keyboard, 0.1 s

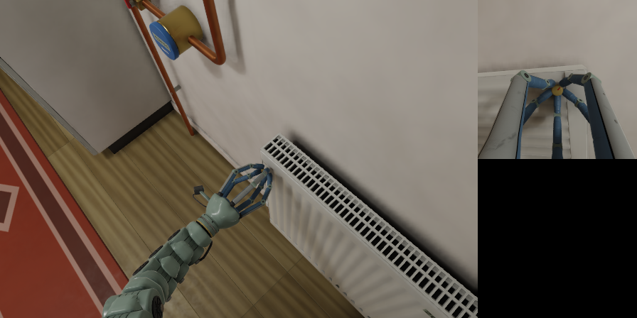R -35 840 398, 69 12 71, 66 -49 -56, 18, tips 0 -17 191, 16 -5 192, 8 12 192, -9 12 192, -15 -5 192. Camera 1554, -11 88 47, 99 12 0

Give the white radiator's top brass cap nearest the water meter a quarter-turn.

> x17 thumb 0 3 -1 index -4 2 -2 middle -2 -4 -3 ring 2 -4 -3 little 4 2 -2
